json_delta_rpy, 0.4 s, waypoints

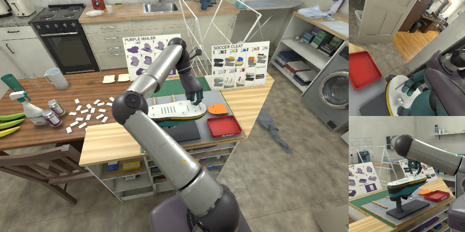R 507 -125 243, 1 0 -100, -95 -30 0, 28, tips 14 25 124, 23 68 125, 6 68 126, -10 41 66, -22 39 60. Base. Camera 17 130 754, 62 -21 -76, -31 -95 0

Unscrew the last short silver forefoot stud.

{"arm": {"position": {"x": -0.9, "y": 1.0, "z": -11.0}, "rotation": {"roll": 0.1, "pitch": 0.5, "yaw": -3.4}, "grip": 0.30, "thumb": {"thumb_x": 0.0, "thumb_y": 0.1, "thumb_z": 0.0}, "index": {"index_x": 0.0, "index_y": -0.7, "index_z": 0.1}, "little": {"little_x": 0.2, "little_y": 0.0, "little_z": 0.1}}, "base": {"forward": -0.2, "left": -0.5, "turn_left": 0.0}}
